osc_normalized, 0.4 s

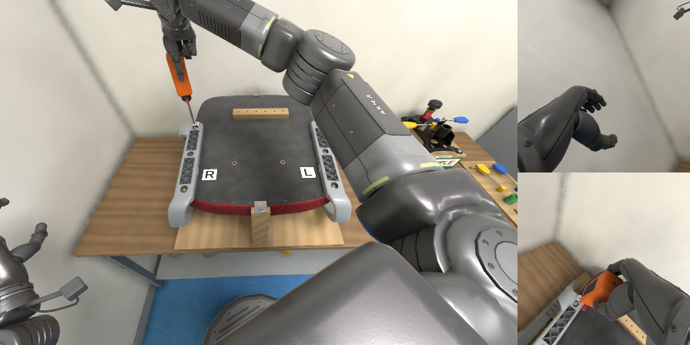R 668 -127 457, 1 7 -100, 98 -21 -1, 36, tips 15 21 124, 24 71 126, 6 72 125, -10 43 56, -22 41 51. L 448 278 351, 95 -8 -29, -30 -23 -93, 60, tips 15 -9 124, 21 -84 125, 4 -84 125, -13 -85 121, -28 -87 109. Base. Head -29 50. Camera 61 -37 712, 56 -31 -77, -49 -87 0

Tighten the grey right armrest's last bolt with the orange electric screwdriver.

[0.009, 0.005, -0.035, 0.000, 0.000, 0.000, 0.56, 0.000, 0.000, 0.000, 0.000, 0.000, 0.000, 0.000, 0.000, 0.000, 0.000, 0.000, 0.000, 0.000, 0.000, 0.000, 0.000, 0.000, 0.000, 0.000, 0.000, 0.000, -0.25, 0.000, 0.000, 0.000, 0.000, 0.000, 0.000, 0.000, 0.000, 0.000, 0.000, 0.000, 0.000, 0.000, 0.000, 0.000, 0.000, 0.000, 0.000, 0.000, 0.000]
